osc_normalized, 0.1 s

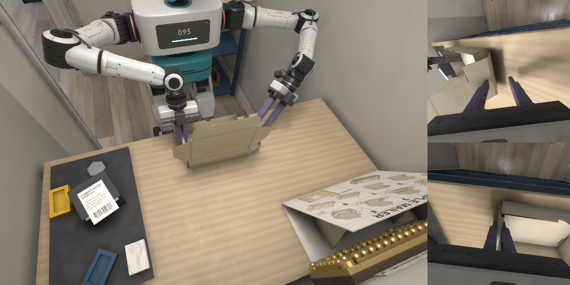R 482 -99 29, 34 -1 -94, 3 100 -1, 9. L 499 211 65, 33 -61 -72, 2 77 -64, 56. Base. Camera 938 -168 751, -50 21 -84, 31 95 6

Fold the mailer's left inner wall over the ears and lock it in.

[0.000, 0.000, 0.000, 0.000, 0.000, 0.000, 0.89, 0.000, 0.000, 0.000, 0.000, 0.000, 0.000, -0.08, 0.000, 0.000, 0.000]
